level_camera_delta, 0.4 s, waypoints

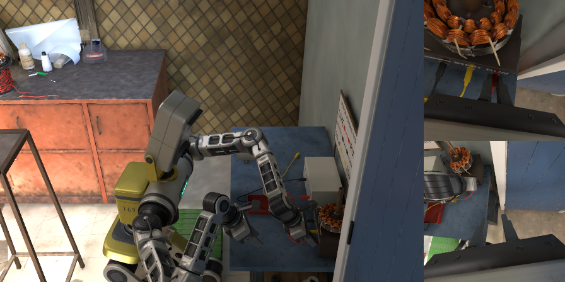R 98 1086 1023, 56 82 13, 22 0 -98, 31. L 309 1256 1165, 59 81 -3, -4 0 -100, 11. Base. Camera 2090, -2 57 82, 100 4 0

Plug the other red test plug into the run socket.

L498499500500500499520
